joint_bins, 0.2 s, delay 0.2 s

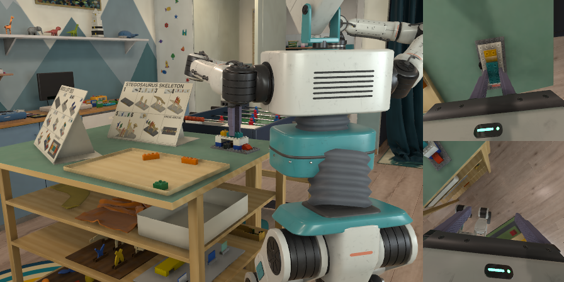R joints 127 52 -99 114 -61 99 -116, 367 -218 233, 1 0 -100, -2 -100 0, 128. L joints 98 14 -103 59 -78 85 81, 583 107 72, 0 0 -100, 61 -79 0, 30. Torso joints 249. Base. Camera -982 537 394, 96 -20 -22, -21 -98 -2

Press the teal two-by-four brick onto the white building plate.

128 128 128 128 128 128 128 255 129 128 128 128 128 129 128 84 128 128 128 128
